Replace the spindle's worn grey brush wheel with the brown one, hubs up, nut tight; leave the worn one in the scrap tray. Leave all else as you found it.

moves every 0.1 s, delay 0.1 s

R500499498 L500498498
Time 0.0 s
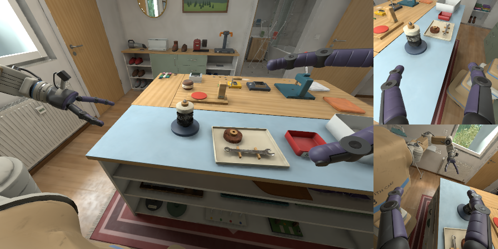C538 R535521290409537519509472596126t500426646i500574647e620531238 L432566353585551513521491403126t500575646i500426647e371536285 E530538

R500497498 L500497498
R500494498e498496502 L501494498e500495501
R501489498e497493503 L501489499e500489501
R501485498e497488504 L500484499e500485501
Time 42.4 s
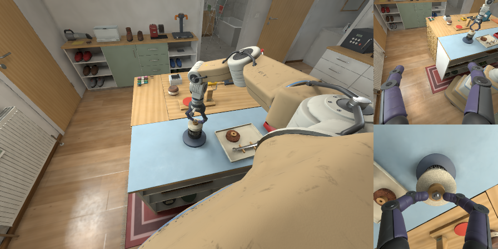C547 R517645389500600500410500544020t500481630i500518631e551551360 L365562212513551585599491490126t500575646i500426647e411534134 E458548

Rt500503500i500495500
Rt500503500i500495500
Rt500503500i500500499
Rt500504500
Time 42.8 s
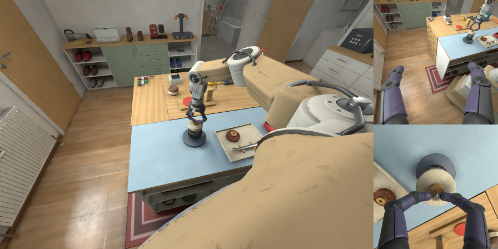C547 R517645389500600500410500544014t500484630i500515631e551551360 L365562212513551585599491490126t500575646i500426647e411534134 E458548

Rt500504500i500501500
Rt500500499i500497499
Rt500501498i500493498
Ri500492497
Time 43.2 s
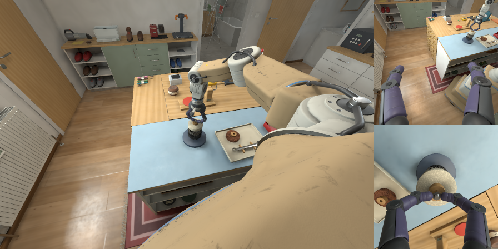C547 R517645389500600500410500544012t500486630i500515630e551551360 L365562212513551585599491490126t500575646i500426647e411534134 E458548

Ri500495498
R500504503500496500500t500502499i500495498
R500504503500477500500
R500504503499456500500
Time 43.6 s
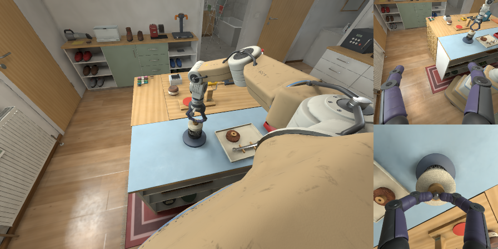C547 R517645389500600500403499524011t500486629i500514630e552551360 L365562212513551585599491490126t500575646i500426647e411534134 E458548

R499504503499445500500
R499504503499443500500e498482501
R499504503500442500500e500485502
R499504503500442500500e501489502
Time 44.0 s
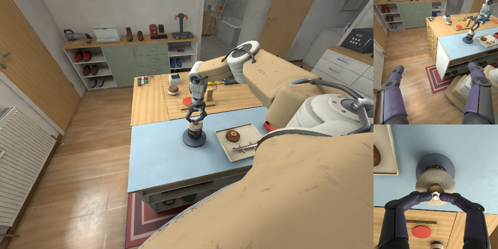C547 R517645389499600500411500455011t500486630i500514630e550547360 L365562212513551585599491490126t500575646i500426647e411534134 E458548

R499504503500441500500e502492502
R498504503499443500500t500504498i500494497e501493500
R498504503499443500500e501495501
R498504503500442500500t500505498i500493497e502494502
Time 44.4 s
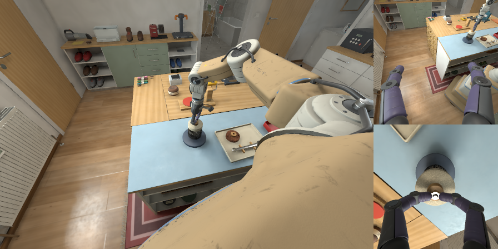C547 R518645389500600500484500401011t500485630i500513630e550547360 L365562212513551585599491490126t500575646i500426647e410534134 E458548

R498504503500441500500t500506497i500493496e502494502
R497504503500442500500e502493501
R497504502499442500500e501494501
R497504502499442500500e501494501
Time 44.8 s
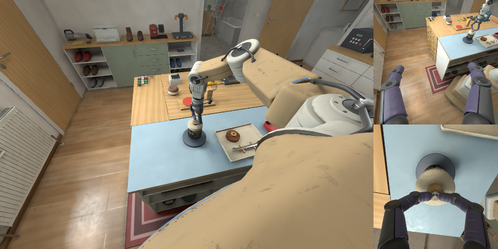C547 R517644389500600500554500416011t500485630i500513630e550547360 L365562212513551585599491490126t500575646i500426647e410534134 E458548

R498505502499442500500e501492500
R498505502500442500500e502491501
R498505501500442500500e504494501
R498504501499442500500e503495501
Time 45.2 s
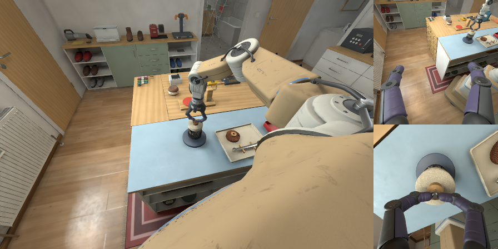C547 R517644389500600500598500482011t500485629i500513630e550547360 L365562212513551585599491490126t500575646i500426647e411534134 E458548

R499504502499441500500e502492501
R499505502499446500500e501490500
R499505502499465500500
hold
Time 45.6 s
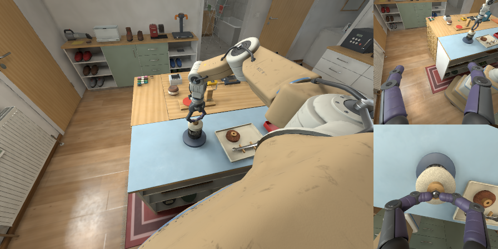C547 R517644389500600500586500551011t500486629i500514630e550546360 L365562212513551585599491490126t500575646i500426647e411534134 E458548

hold
hold
R500503503500500500500
hold
hold
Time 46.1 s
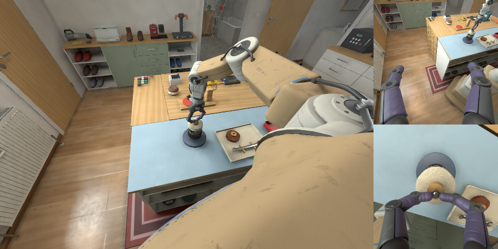C547 R518644389500600500584500554011t500486629i500514630e550546360 L365562212513551585599491490126t500575646i500426647e411534134 E458548

hold
R500503503500500500500
hold
hold
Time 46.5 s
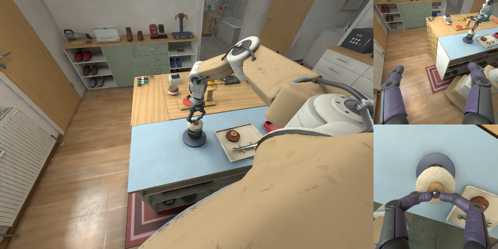C547 R518644389500600501583500555011t500486630i500514630e551545360 L365562212513551585599491490126t500575646i500426647e411534134 E458548

hold
R499504503499502500500t500503498i500494497
R498505503t500501499i500498499
R498505503499502500500t500499500i500501500
R498505503499505500500t500496500i500504500
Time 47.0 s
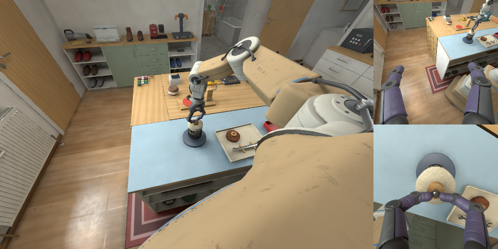C547 R517644389500600500584500554012t500486629i500514630e550546360 L365562212513551585599491490126t500575646i500426647e411534134 E458548

R498505504499524500500t500494501i500505500
R498504504499544500500
R499504505499555499500t500498500
R499504504499556499500t500499500
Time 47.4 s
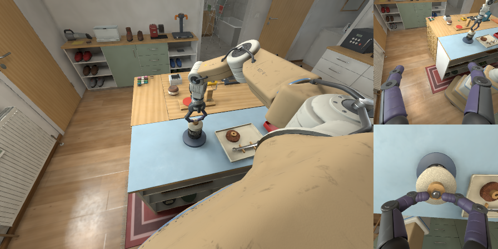C547 R517645389500600500600500495022t500480630i500519630e551548360 L365562212513551585599491490126t500575646i500426647e411534134 E458548

R499504504499556499500i500501501
R499503504500556500500
R499504504500557500500
R499504504499556500500
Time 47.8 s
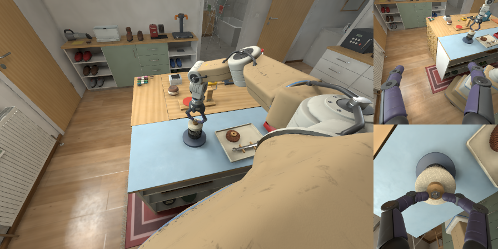C547 R517645389499600500573501432023t500479630i500520631e552552360 L365562212513551585599491490126t500575646i500426647e411534134 E458548

R499504504499556499500
R499504504499556499500
R498504504499556500500
R499504504499557500500e506500500
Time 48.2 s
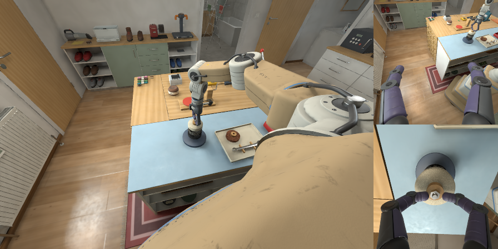C547 R517645389500600500501500400023t500479630i500520631e552555359 L365562212513551585599491490126t500575646i500426647e411534134 E458548

R499504504499556500500e504500501
R498504504499557500500e503501501
R498504504499556500500
R499504504499555499500
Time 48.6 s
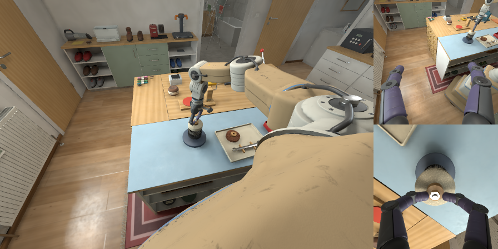C547 R517645389499600500429500430023t500479630i500520631e553557359 L365562212513551585599491490126t500575646i500426647e411534134 E458548

R499504505499556499500
R498504504499556500500e505499500
R498504504499556500500e505495501
R499504504499556500500e505497501
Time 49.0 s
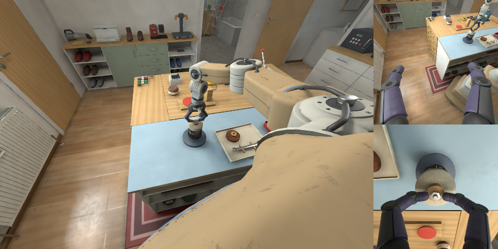C547 R517645389500600500400500504023t500479630i500520631e552557359 L365562212513551585599491490126t500575646i500426647e411534134 E458548

R499504504499555500500e505497501
R499504505499556500500e504497501
R498504505499556500500e503497501
R498504504499557500500e504498501
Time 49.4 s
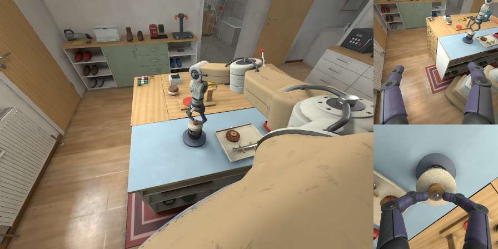C547 R517645389500600500441500581023t500479630i500520631e552558359 L365562212513551585599491490126t500575646i500426647e411534134 E458548

R498504504499555500500e505498501
R499504504499552500500e506498501
R499504505499534500500
hold
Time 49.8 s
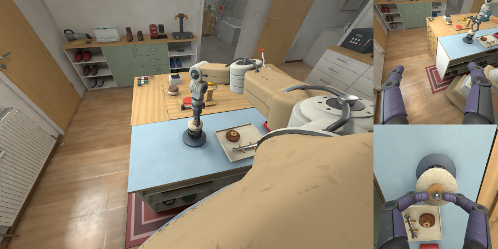C547 R517645389499600500495500600023t500479630i500520631e553558359 L365562212513551585599491490126t500575646i500426647e411534134 E458548

hold
R498504504
Rt500506500i500495500
hold
Ri500495500
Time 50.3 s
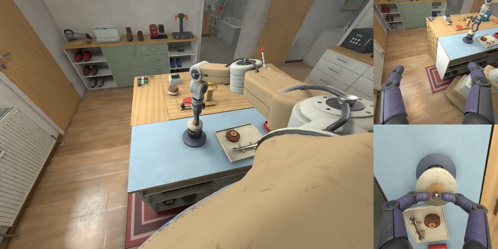C547 R517645389499600500496500600015t500485630i500516631e552558359 L365562212513551585599491490126t500575646i500426647e411534134 E458548

Rt500503500i500500499
Rt500498500i500498499
Rt500500498i500495497
Rt500502498i500491496
Rt500504497i500490495
R499503503499497499500
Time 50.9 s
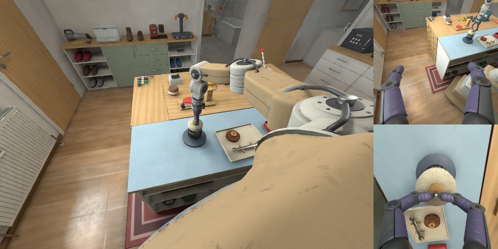C547 R517645389499600500496500600012t500485629i500514630e552558358 L365562212513551585599491490126t500575646i500426647e411534134 E458548

R499503503499478499500t500504498i500491496
R498504503500457500500
R498504503500446500500t500503499
R499504503499443500500
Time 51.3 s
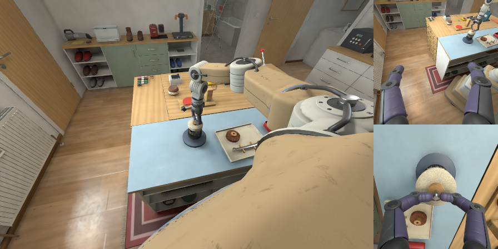C547 R517645389500600501440499580012t500486628i500515630e552557359 L365562212513551585599491490126t500575646i500426647e411534134 E458548

R499504503499443500500
R499504503499444500500i500490495
R499504503499444500500e503487502
R499504503499445500500e502486502
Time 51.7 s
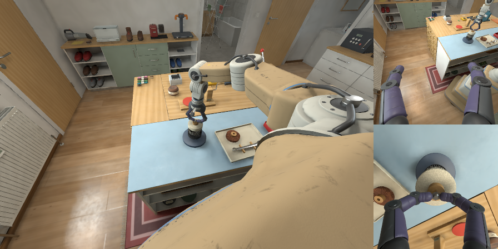C547 R517645389499600500402499522012t500485629i500514630e552554359 L365562212513551585599491490126t500575646i500426647e411534134 E458548

R499504503500444500500e502487503
R499504503500445499500e502487501
R499504503500444499500
R499504503499444500500
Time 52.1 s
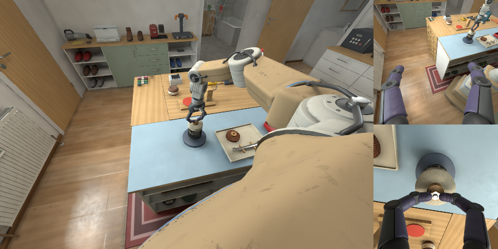C547 R517645389500600500416500445012t500485629i500513630e551551360 L365562212513551585599491490126t500575646i500426647e411534134 E458548

R499504503499444500500
R499504503499444500500
R499504503500444500500t500505498i500493496
R499504504500445500500
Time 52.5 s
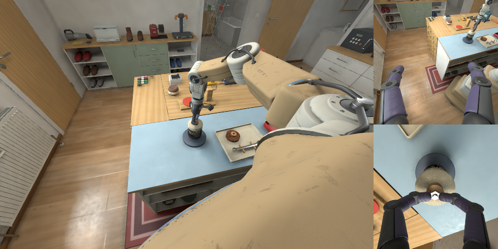C547 R517645389500600500492500400011t500484629i500513630e550548360 L365562212513551585599491490126t500575646i500426647e410534134 E458548

R499504504500444500500
R499504503499445500500e501491501
R499505503499444500500e502495501
R499505503500445500500e504494501
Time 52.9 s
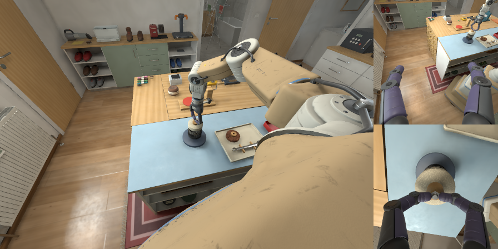C547 R517645389500600500558500418011t500485629i500513630e550547360 L365562212513551585599491490126t500575646i500426647e410534134 E458548

R498505503500444500500e502493501
R498504503500445500500e503493501
R498504503499444500500e501493501
R498505503499444500500e502494500
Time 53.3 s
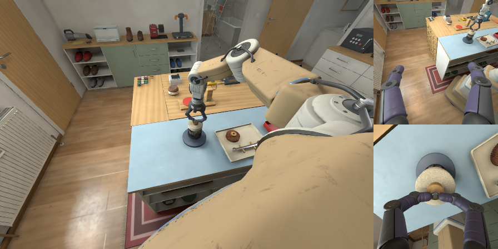C547 R517645389500600500600500495012t500485629i500513630e550547360 L365562212513551585599491490126t500575646i500426647e410534134 E458548

R498505503500443500500e503495501
R499504502500447500500e504494502
R499504502499466500500e502491501
R499505502499486500500e502492501
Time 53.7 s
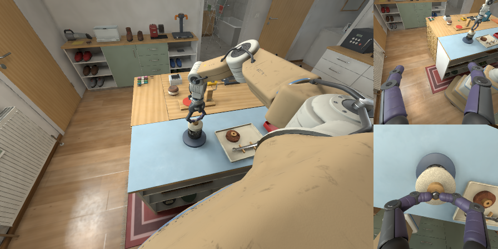C547 R517645389500600500586500551012t500485629i500514630e550547360 L365562212513551585599491490126t500575646i500426647e410534134 E458548

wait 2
R499503503
hold
R499504503500500500500
hold
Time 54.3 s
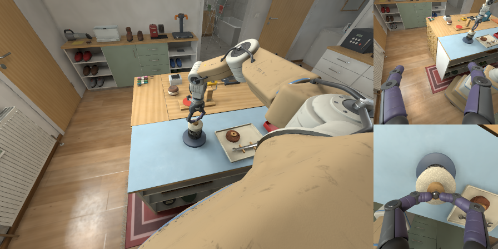C547 R517645389500600500584500554011t500486629i500514630e550547360 L365562212513551585599491490126t500575646i500426647e411534134 E458548

R499503503
hold
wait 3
R499505504t500502499i500496498
R499505503499501500500t500499500i500501500
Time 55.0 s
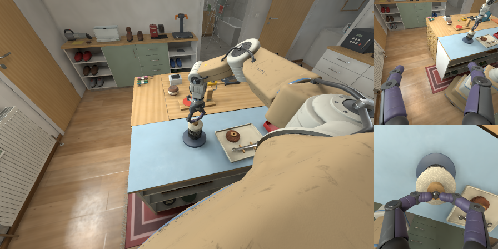C547 R517645389499600500584500554012t500486629i500514630e550547360 L365562212513551585599491490126t500575646i500426647e411534134 E458548

R499505504t500497500i500502500
R499505504499505499500t500495500i500504500
R499505504499524499500i500504500
R499504504499544500500
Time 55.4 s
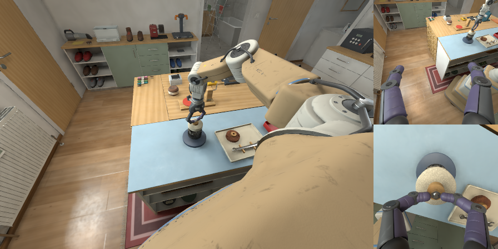C547 R517645389500600500590500543019t500481629i500518630e550548360 L365562212513551585599491490126t500575646i500426647e411534134 E458548

R499504505500555500500t500499500
R499504504500555500500t500499501i500501501
R499503504499557499500t500499501
R499503504499557499500t500499501
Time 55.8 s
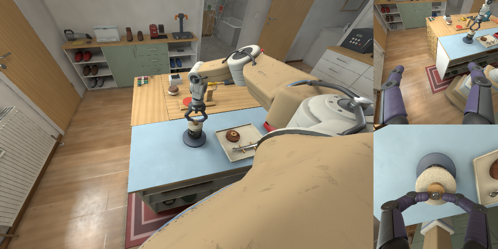C547 R517645389500600500594500466023t500480629i500519631e551551360 L365562212513551585599491490126t500575646i500426647e411534134 E458548

R498504504499556500500
R499504505499556500500
R499504504499556500500
R498504504499557499500
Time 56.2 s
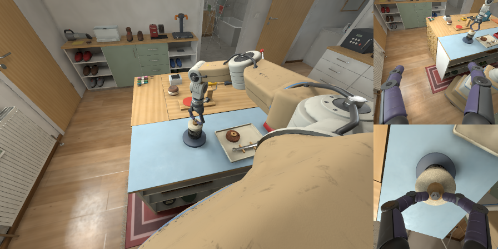C547 R517645389499600500541500409023t500479630i500520631e552554359 L365562212513551585599491490126t500575646i500426647e411534134 E458548

R498504504499557499500
R498504504499556499500
R499503504499556500500e506499501
R499504504499556500500
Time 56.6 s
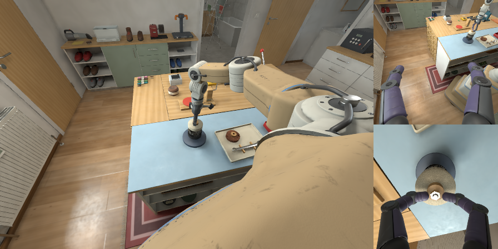C547 R517645389500600500461500408023t500479630i500520631e552557359 L365562212513551585599491490126t500575646i500426647e411534134 E458548

R499504504499555500500
R498504504499556500500
R498504505499555500500e504498501
R498504505499556499500e503495500
